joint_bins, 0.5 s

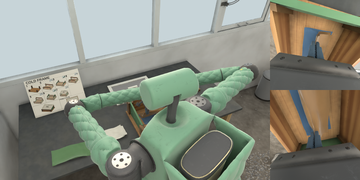R joints 86 95 -108 138 71 -74 -26, 440 -482 94, 4 -1 -100, 94 -33 4, 3. L joints 82 -3 -100 104 -103 83 -1, 498 -312 94, 3 -2 -100, 94 -33 4, 3. Torso joints 705. Base. Camera -295 489 1235, 58 -51 -63, -67 -74 -3

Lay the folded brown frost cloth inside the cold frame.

116 130 120 135 107 140 139 11 122 128 119 138 114 124 141 11 128 128 128 128
